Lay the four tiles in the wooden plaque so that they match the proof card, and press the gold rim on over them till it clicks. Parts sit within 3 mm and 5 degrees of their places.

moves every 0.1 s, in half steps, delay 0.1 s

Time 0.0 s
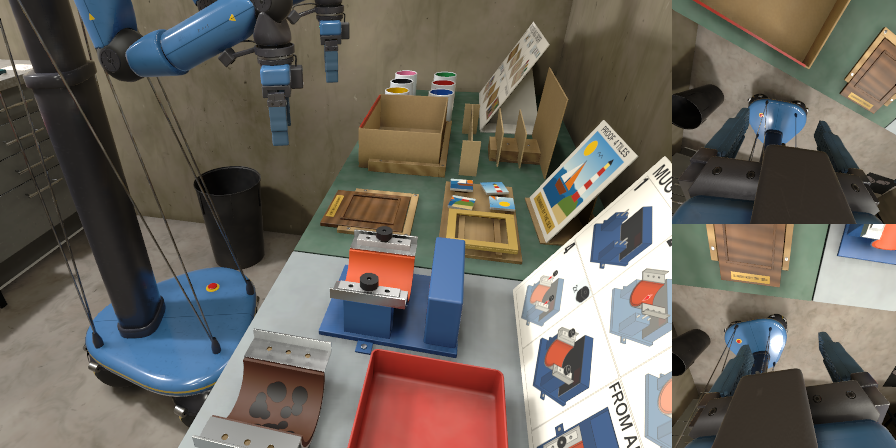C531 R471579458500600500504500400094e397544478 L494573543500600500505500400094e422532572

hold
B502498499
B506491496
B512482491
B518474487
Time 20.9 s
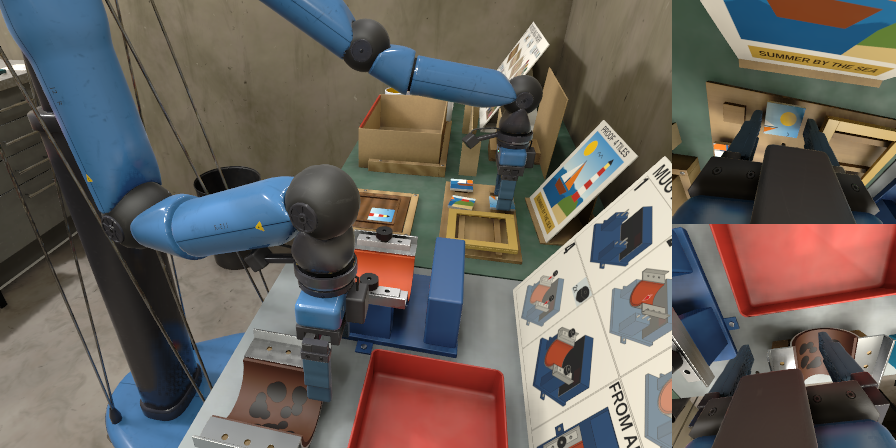C531 R493615350500600500477500403094e427580388 L587625470500600499477499403060e512544486

hold
hold
hold
L500500500500500500488
hold
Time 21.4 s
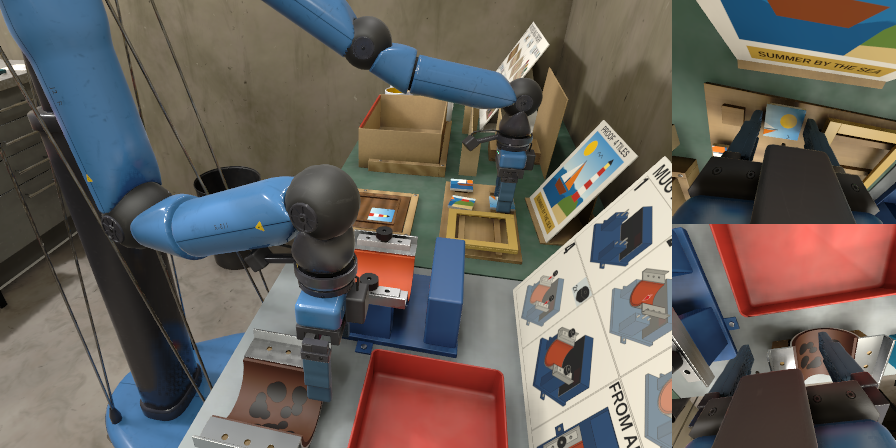C531 R493615350500600500477500403094e427580388 L587626470500600500477500403060e513543485

hold
hold
hold
hold
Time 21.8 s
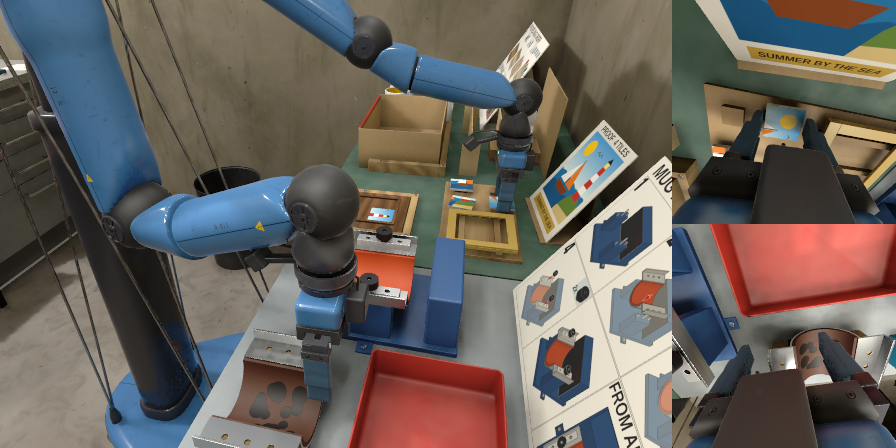C531 R493615350500600500477500403094e427580388 L587626470500600500477500403051e513543485

hold
hold
L500492500
L498484501
L494478502500496500500
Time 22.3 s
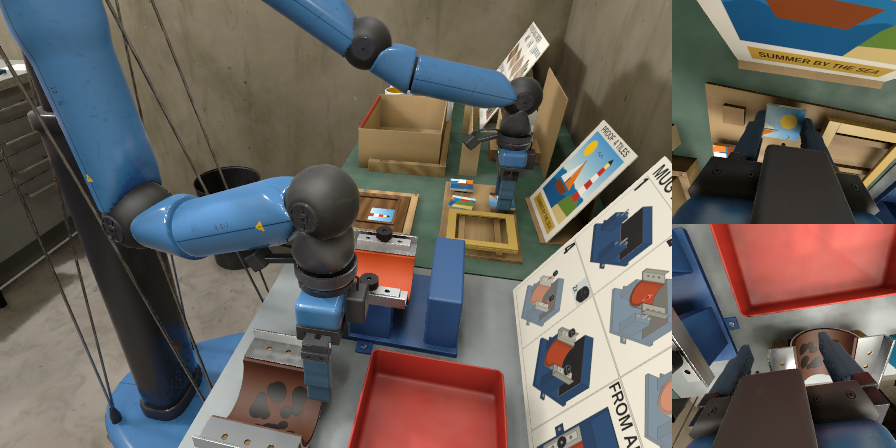C531 R493615350500600500477500403094e427580388 L587625470500600500477500403051e512543485

L484474501500488500500
L460480504500472500500
L436492508500458500500
L417498511501444502500
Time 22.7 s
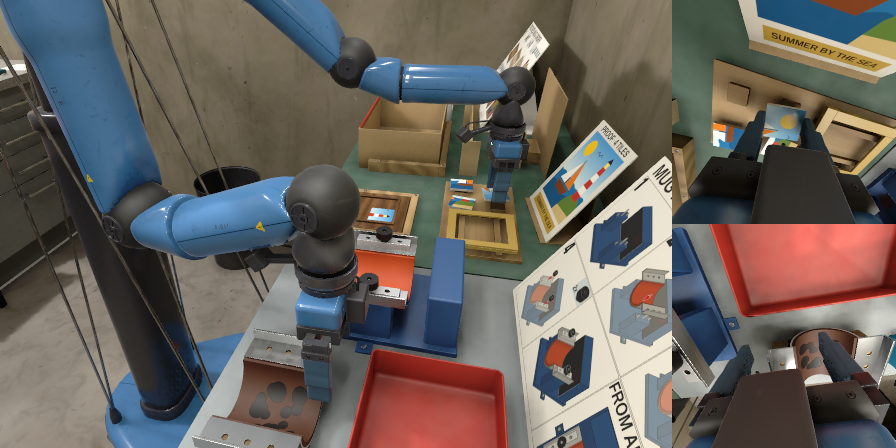C531 R493615350500600500477500403094e427580388 L579621471501600500497500400051e501557487

L398498511501430502500
L383500513500420500500
L372502516500412500500
L368502516499408503500
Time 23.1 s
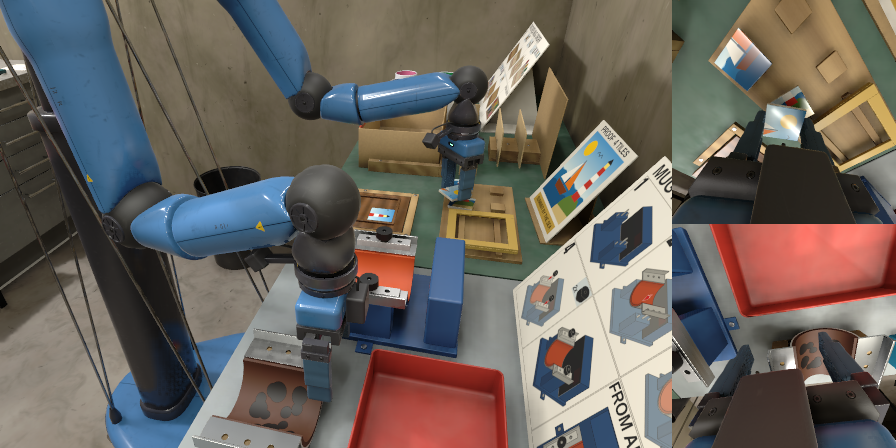C531 R493615350500600500477500403094e427580388 L558620473501600500545500411051e483570490

L369502515499410503500
L383504513499418503500
L403510512501434502500
L429516508501452502500
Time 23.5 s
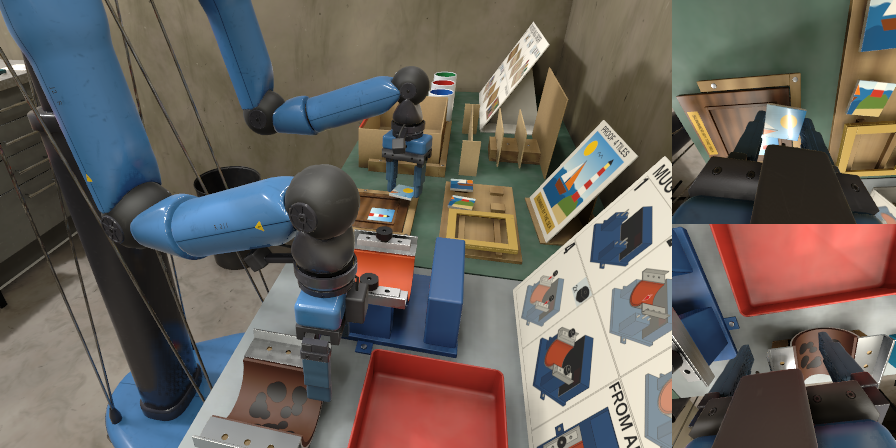C531 R493615350500600500477500403094e427580388 L531621476501600500590499456051e458579495

L457520504499470503500
L479520501499486503500
L493512500500494500500
L500504500500498500500
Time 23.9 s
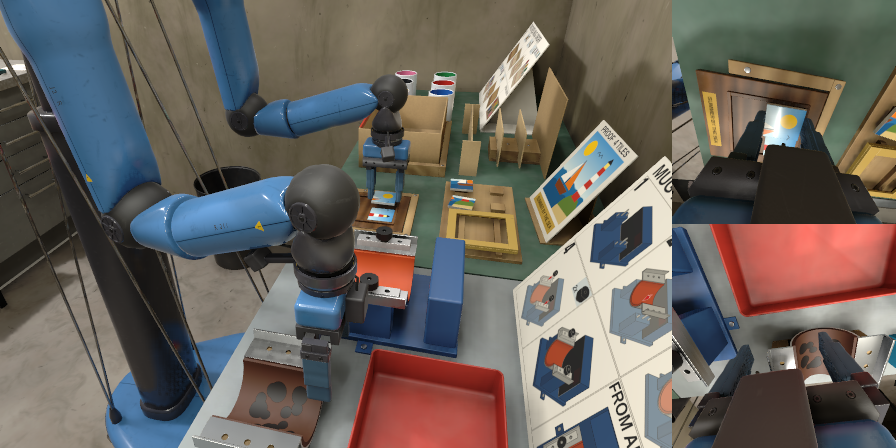C531 R493615350500600500477500403094e427580388 L523625477500600500597500475051e447581498

hold
hold
hold
L499502498
L499504498500502500500
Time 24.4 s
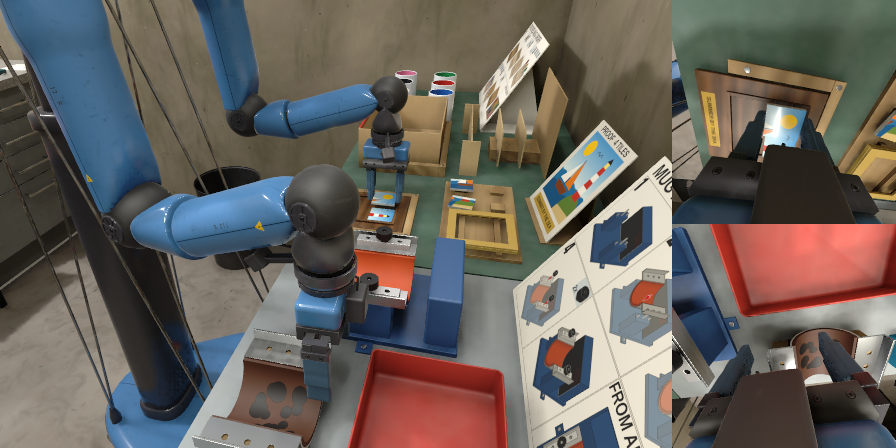C531 R493615350500600500477500403094e427580388 L523625477500600500597500475051e448581498

L500506500
L500504500
L500502496
L499502491
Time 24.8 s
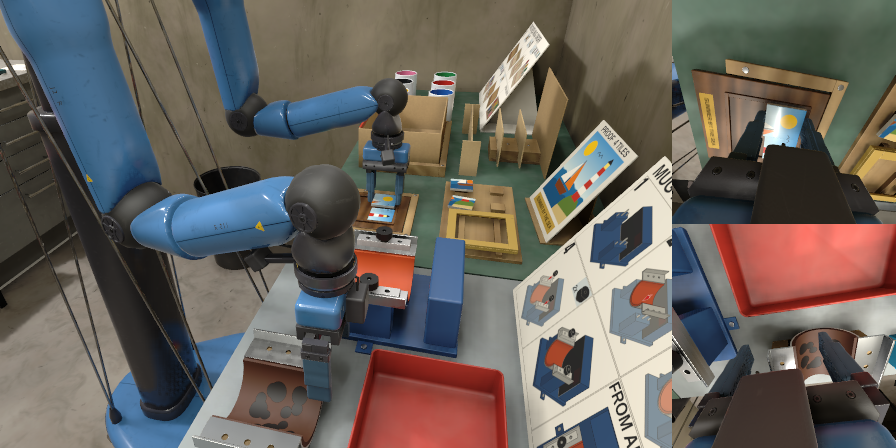C531 R493615350500600500477500403094e427580388 L523626476500600500597500474051e447581498

L500502493
L503502498
hold
L502500499
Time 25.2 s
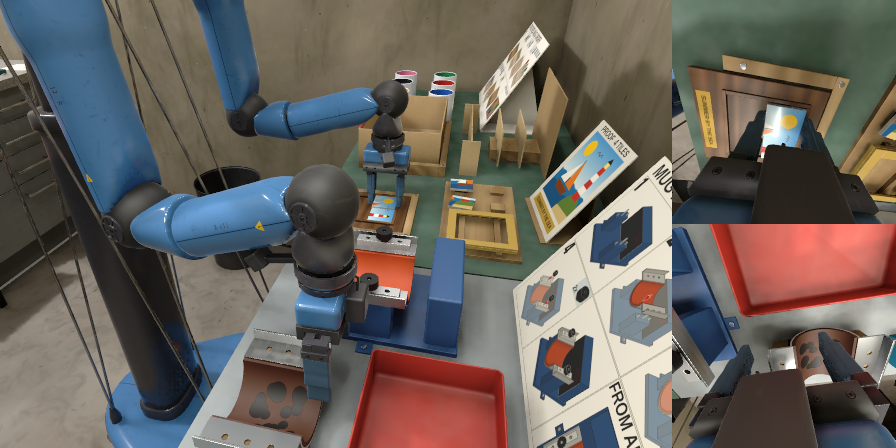C531 R493615350500600500477500403094e427580388 L523627476500600500597500474051e448581498

hold
hold
L500500500500500500509
hold
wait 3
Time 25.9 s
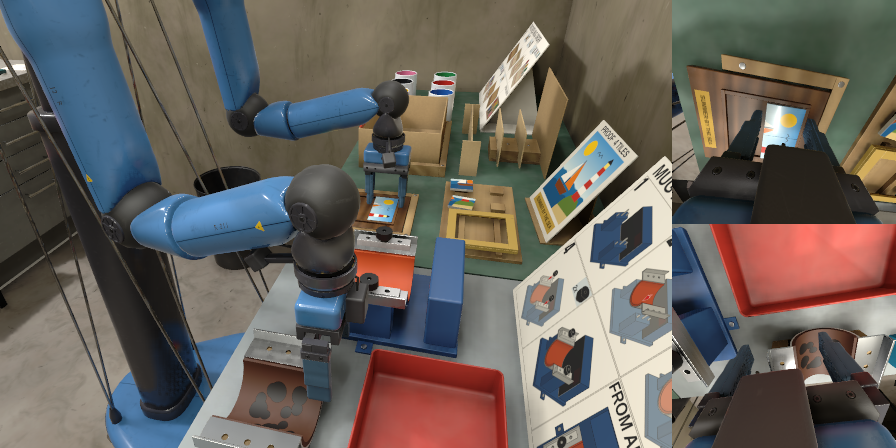C531 R493615350500600500477500403094e427580388 L524627475500600500597500474060e448581498

hold
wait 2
L500492500
L501484502
L506476501
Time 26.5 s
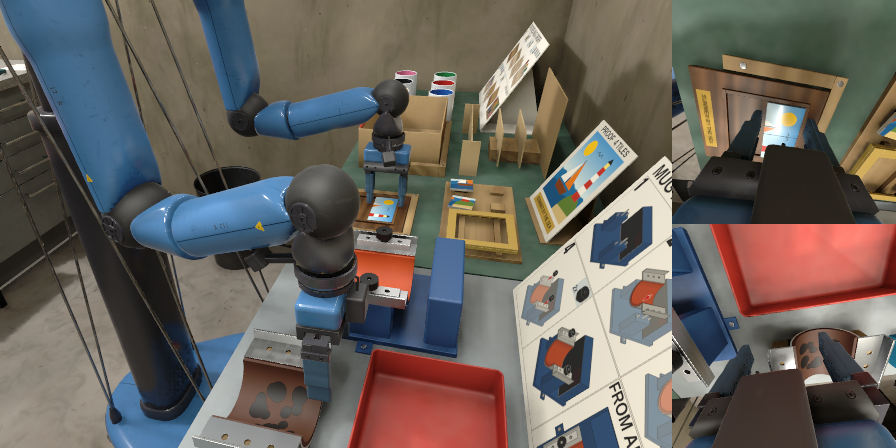C531 R493615350500600500477500403094e427580388 L524626475500600500597500474060e448581498

L515472505
L543478515
L573488529500498500500
L600494538
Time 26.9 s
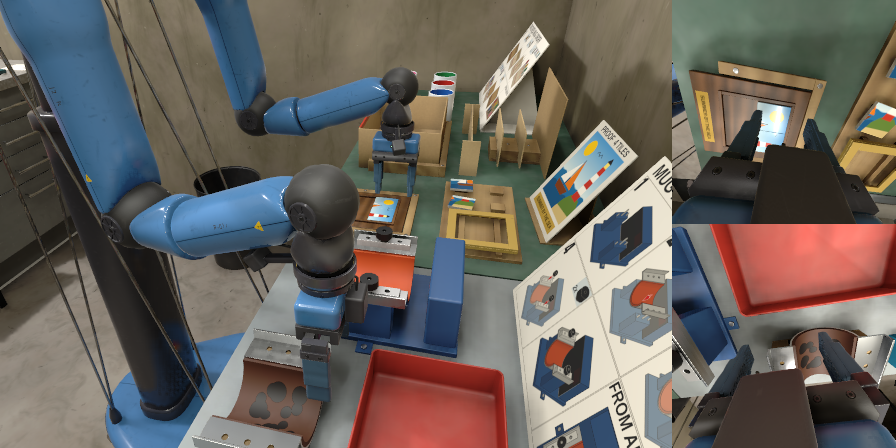C531 R493615350500600500477500403094e427580388 L533621479500600500597500474060e457580496

L616498544500498500500
L620498546
L616498544501498497500
L596498536501498497500
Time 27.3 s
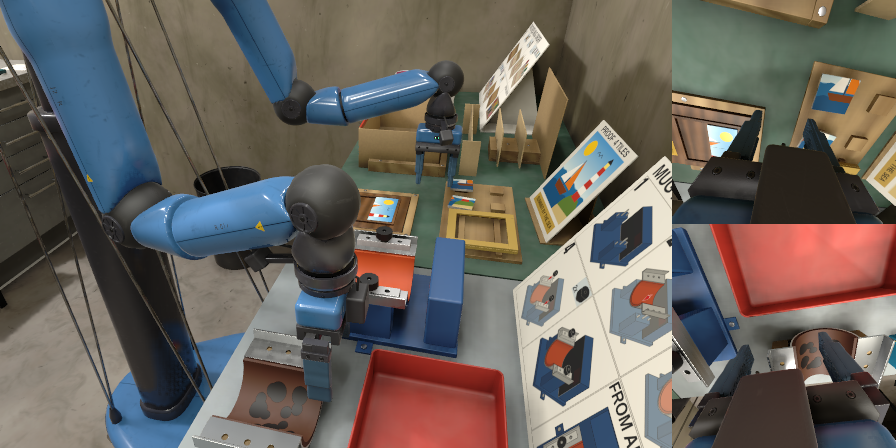C531 R493615350500600500477500403094e427580388 L556621488499600500597501475060e474574496

L575500528
L548506519502498499500
L524512508
L509508503
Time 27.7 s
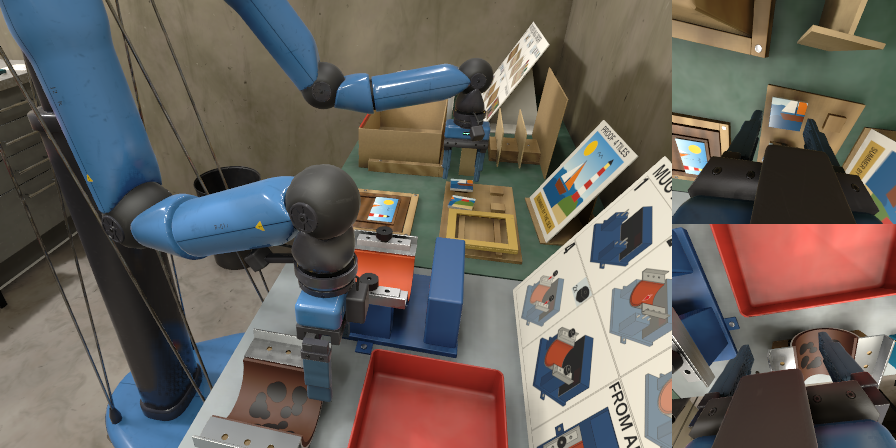C531 R493615350500600500477500403094e427580388 L570622494499600500597501477060e490566497

L503502501
hold
hold
hold
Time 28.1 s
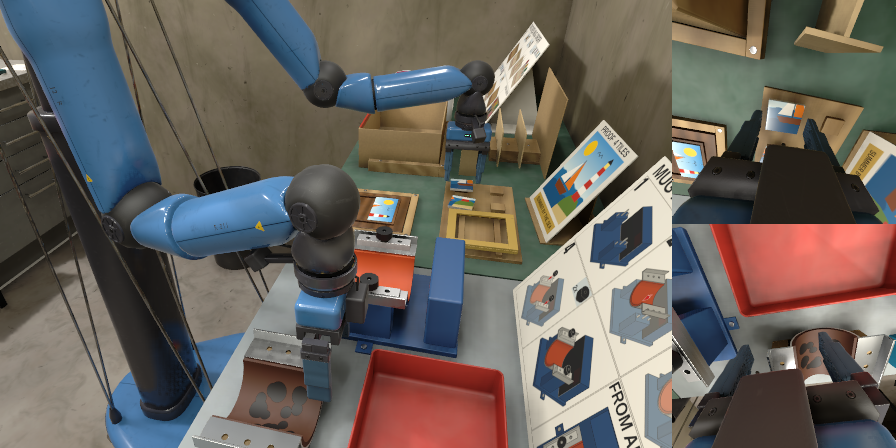C531 R493615350500600500477500403094e427580388 L571623494500600500597500477060e491566498

L500504500
L498508501499500498500
L498512501
L500514500
L500510500
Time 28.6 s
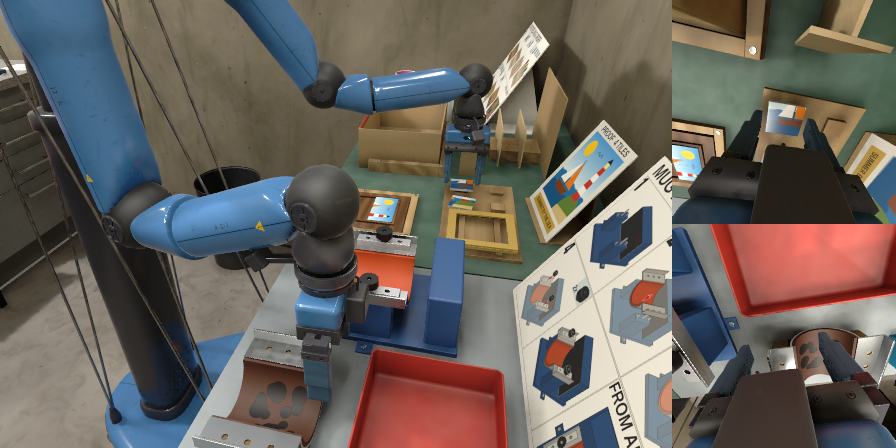C531 R493615350500600500477500403094e427580388 L570624494500600500597500477060e490566498

L500506500
hold
hold
hold
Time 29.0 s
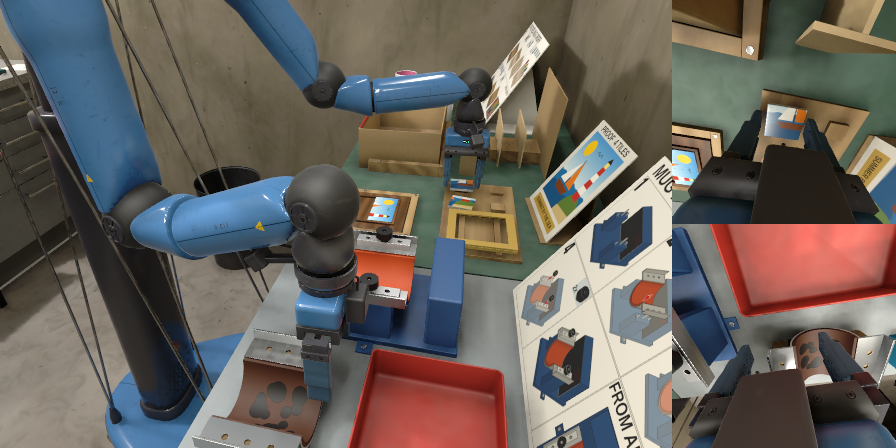C531 R493615350500600500477500403094e427580388 L570626494500600500597500477060e490566498

L500498500500498500488
hold
L500500500
hold
hold
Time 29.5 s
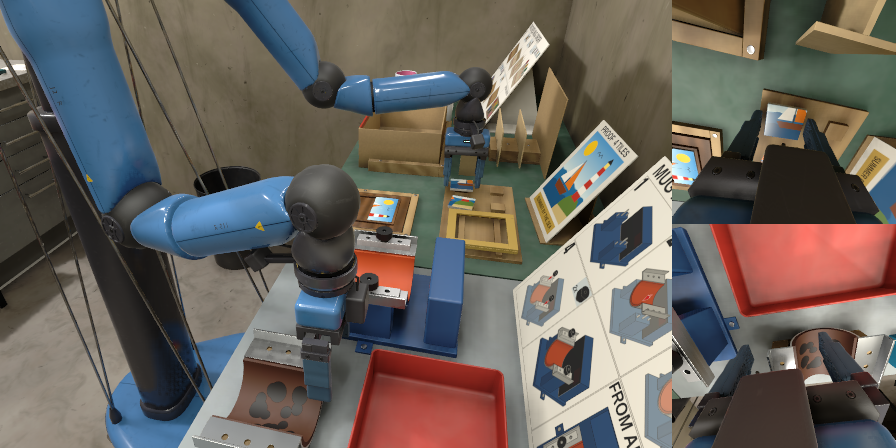C531 R493615350500600500477500403094e427580388 L570626494500600500597500478059e490566498

hold
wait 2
L500492500
L498486501500502500500
L494478499500506500500
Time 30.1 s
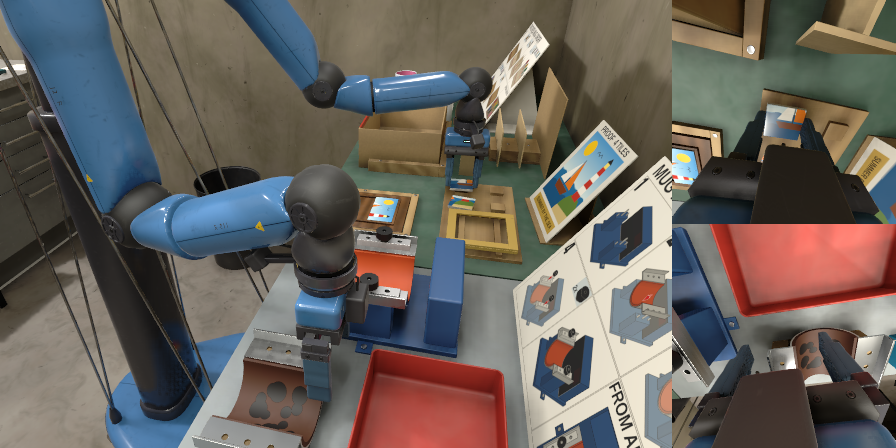C531 R493615350500600500477500403094e427580388 L571625494501600500597499477051e490566498

L483474496501512502500
L455480489500534500500
L422490481500558500500
L396498474500578500500
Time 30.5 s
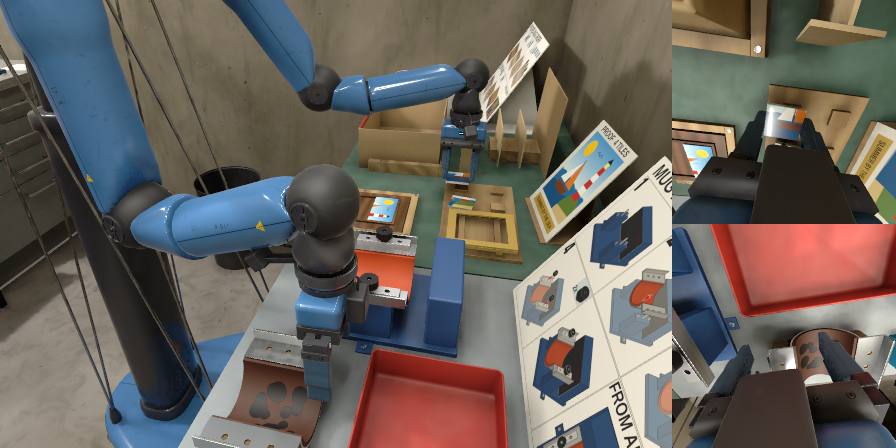C531 R493615350500600500477500403094e427580388 L566621493500600500594500465051e486569497

L379500471500590500500
L372500471500596500500
L372500471501598502500
L377502472499594503500
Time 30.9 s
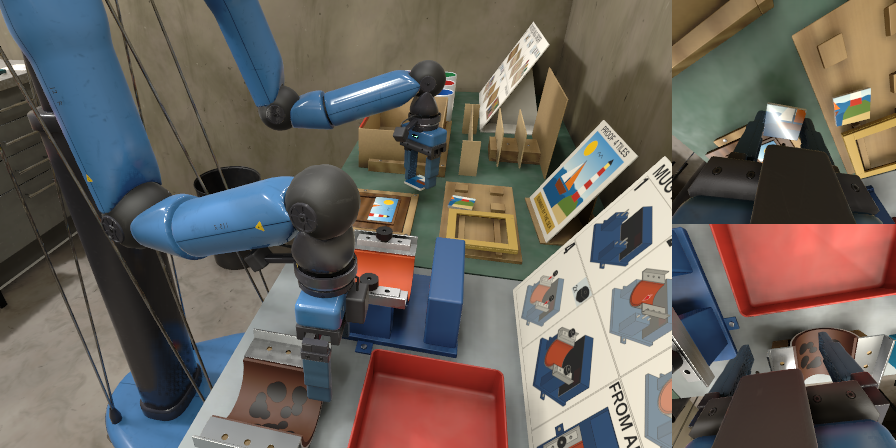C531 R493615350500600500477500403094e427580388 L541620486501600500553499415051e463578497

L383504473499588503500
L405508478500572500500
L428514484500554500500
L455518489499536503500
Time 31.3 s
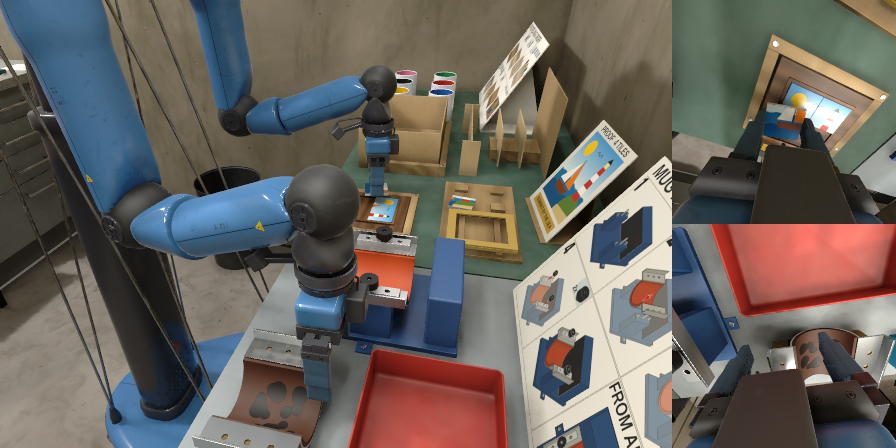C531 R493615350500600500477500403094e427580388 L515621480501600500486500401051e438581501

L477518493499518503500
L492512498
hold
L500502500500500500500
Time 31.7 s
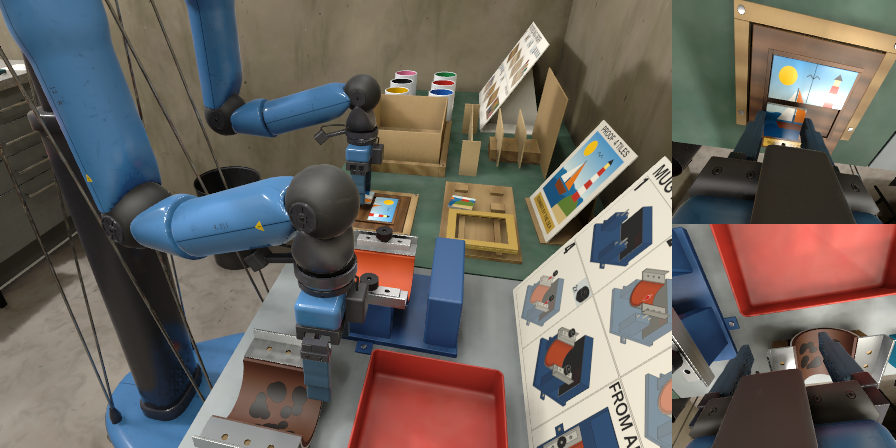C531 R493615350500600500477500403094e427580388 L510624479500600500474500403051e435581501

hold
hold
hold
L500502500
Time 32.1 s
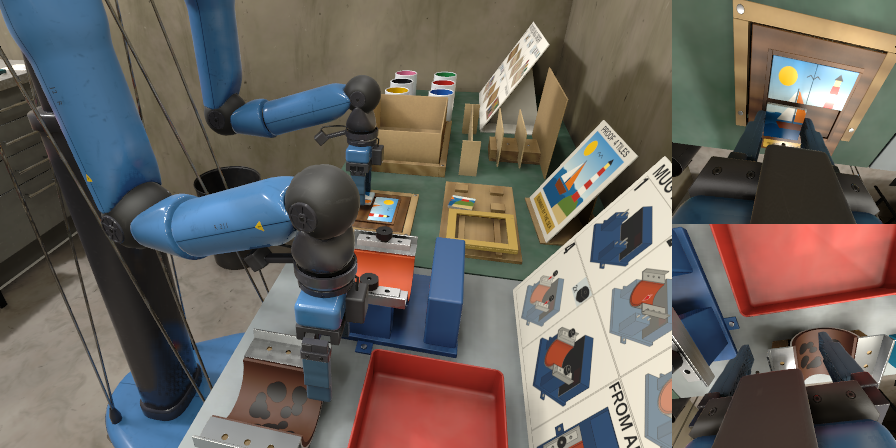C531 R493615350500600500477500403094e427580388 L510625479500600500474500403051e435581501

L500504500
L497506499500502500500
L500504500
L504502500
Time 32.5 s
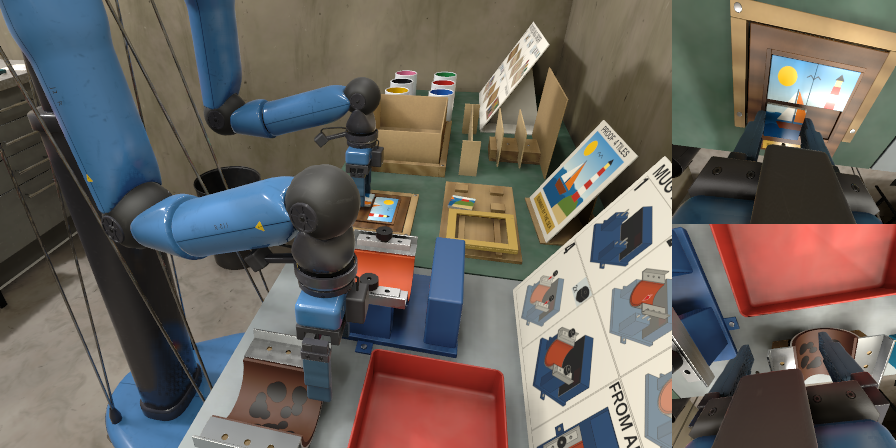C531 R493615350500600500477500403094e427580388 L510626479500600500473500404051e435581502

L509502499
L506504501
L502504503
L499502503
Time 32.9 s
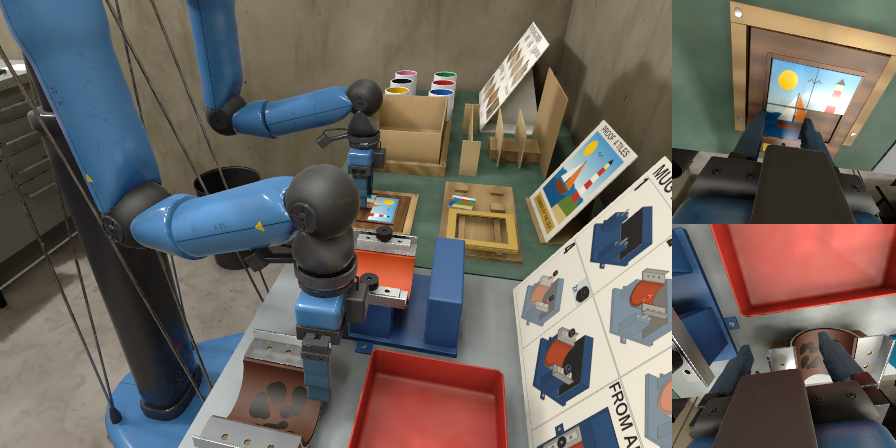C531 R493615350500600500477500403094e427580388 L511627479500600500473500404051e436581501

hold
hold
hold
L500500500500500500509
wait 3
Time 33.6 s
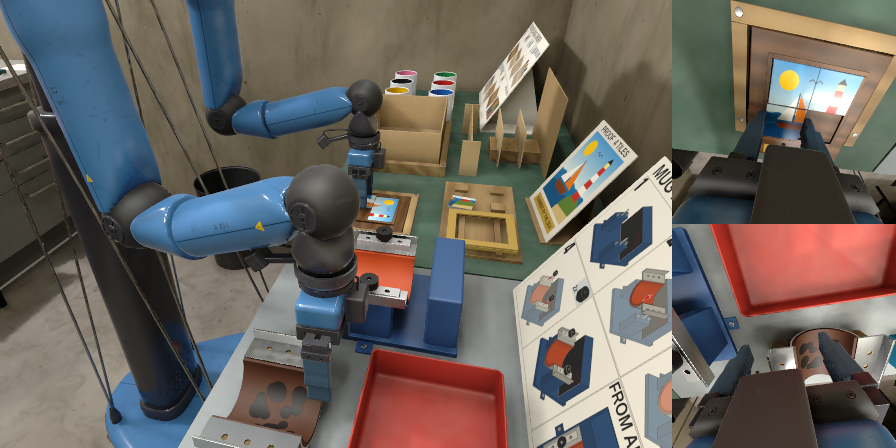C531 R493615350500600500477500403094e427580388 L511627479500600500473500404051e435581501

hold
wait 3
L500492500
L500484500500498500500
L507474500500494500500
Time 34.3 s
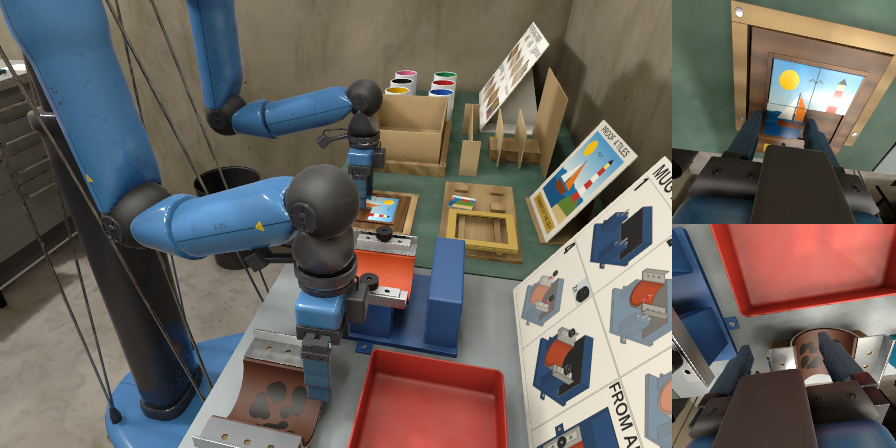C531 R493615350500600500477500403094e427580388 L511626479500600500473500404060e435581501

L519470497500486500500
L554478492500460500500
L588490486500434500500
L617496482500414500500
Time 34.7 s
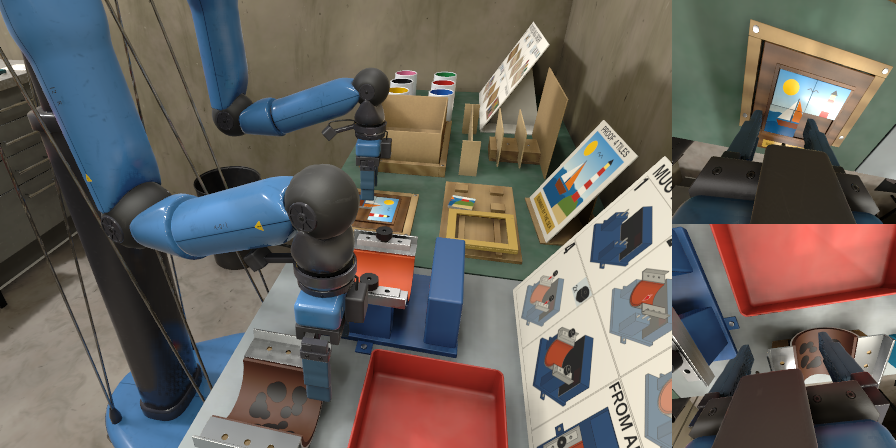C531 R493615350500600500477500403094e427580388 L517621478500600500489500401060e442581499

L632498480501402502500
L635498480500400500500
L628498482499404498500
L611498484499416498500
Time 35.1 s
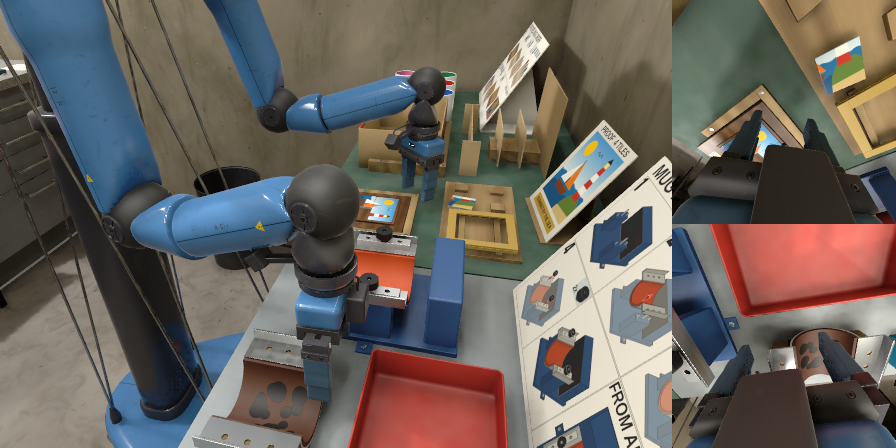C531 R493615350500600500477500403094e427580388 L545621474499600500556501417060e468576493

L588500486502432499500
L557506492502456499500
L530510495499478498500
L511508498499492498500
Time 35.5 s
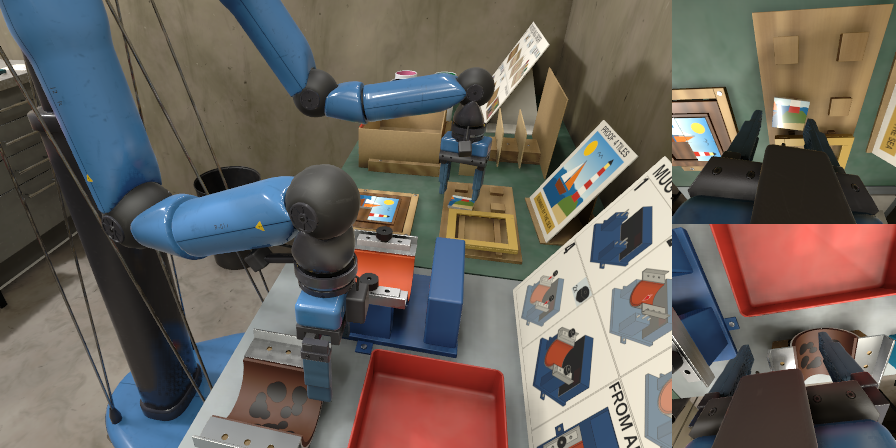C531 R493615350500600500477500403094e427580388 L565622472499600500590501457060e488567489

L502504499
L500502500499500498500
hold
hold
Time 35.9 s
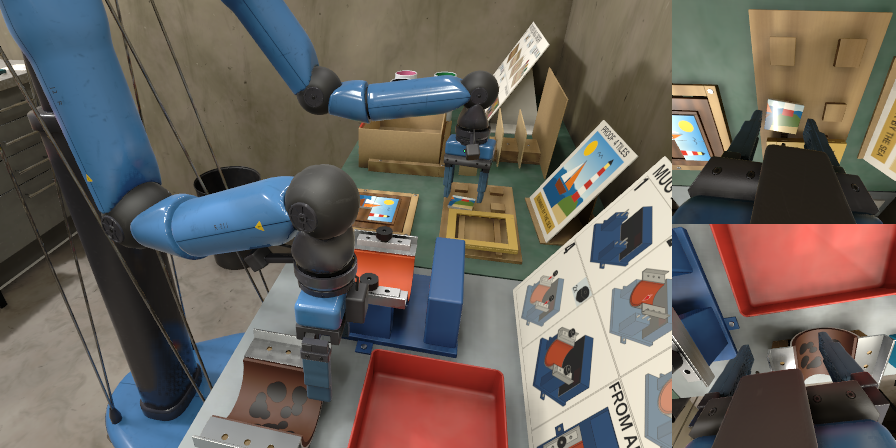C531 R493615350500600500477500403094e427580388 L566623472500600500591500459060e488567489

hold
L498504501
L497508502
L497512502
L498514501
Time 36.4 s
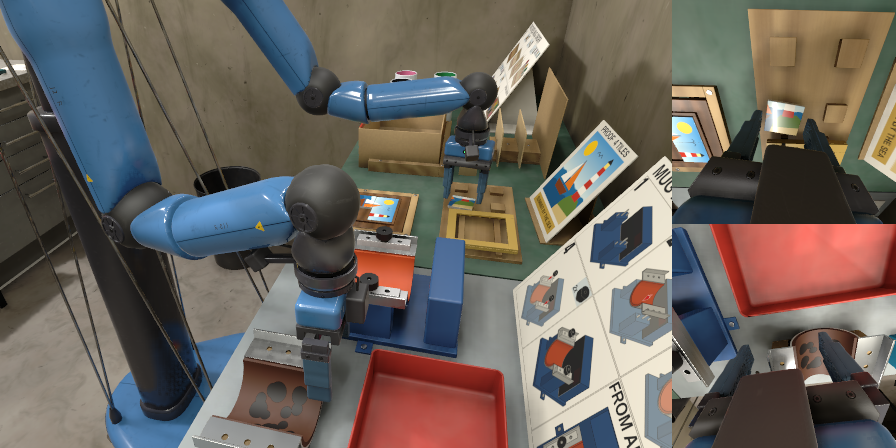C531 R493615350500600500477500403094e427580388 L566624472500600500591500459060e488567489

L500512500
hold
L500502500
L500500500
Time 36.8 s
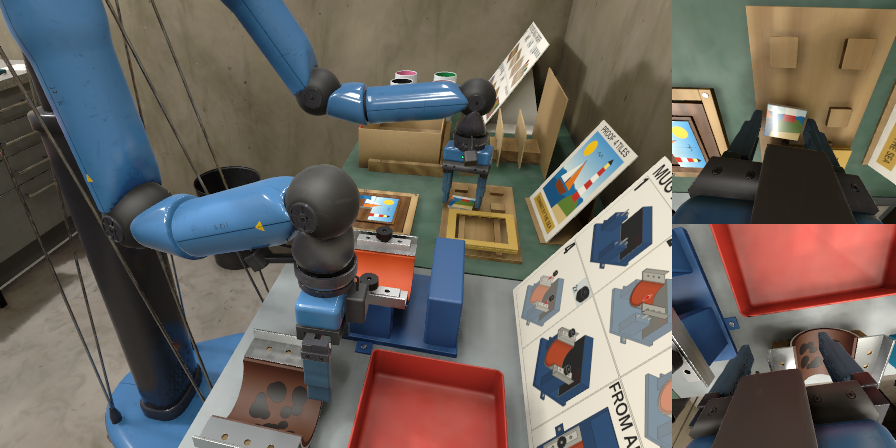C531 R493615350500600500477500403094e427580388 L566626472500600500591500459060e488567490

hold
hold
L500500500502500499488
hold
L498498501500500500500
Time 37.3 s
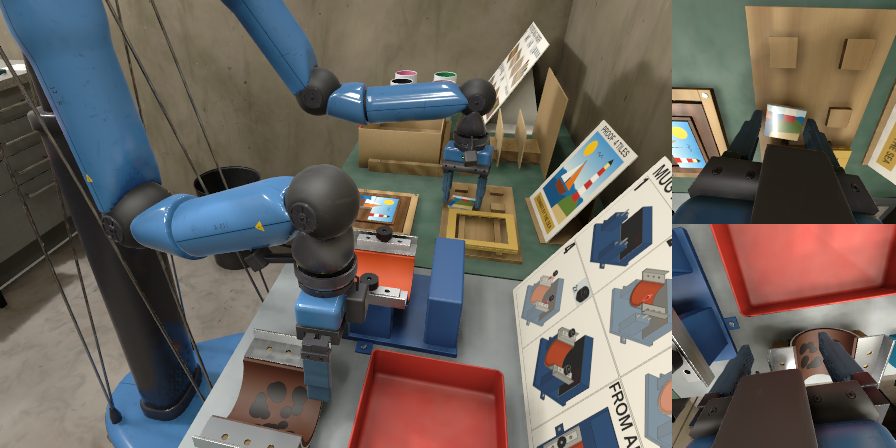C531 R493615350500600500477500403094e427580388 L566626472500600500591500459060e487567489

L498498501
hold
hold
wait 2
L500494500
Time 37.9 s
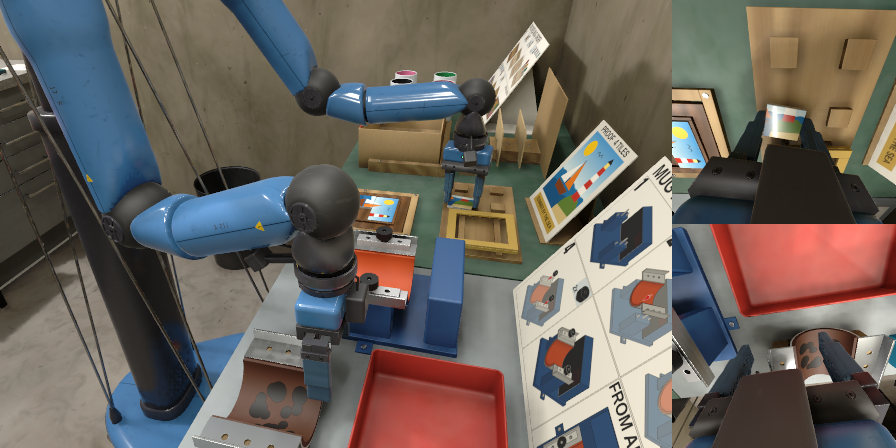C531 R493615350500600500477500403094e427580388 L565626472500600500591500459051e487567489

L500486500
L494478499500504500500
L485474498500510500500
L457480496500528500500
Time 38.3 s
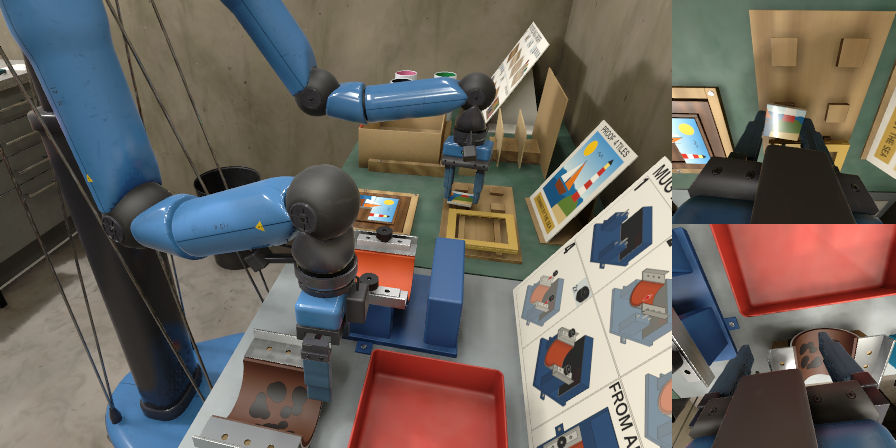C531 R493615350500600500477500403094e427580388 L565623472500600500590500457051e487568489

L427490494500550500500
L399496491501568502500
L381498488501582502500
L374500488501588502500
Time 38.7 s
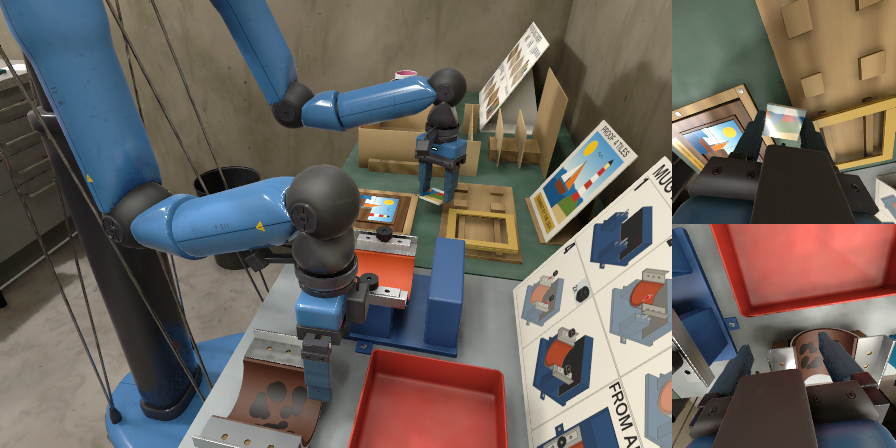C531 R493615350500600500477500403094e427580388 L544620470501600500558500419051e468577492

L372502489499586503500
L379502490499582503500
L386504490498578501500
L407510493500564500500
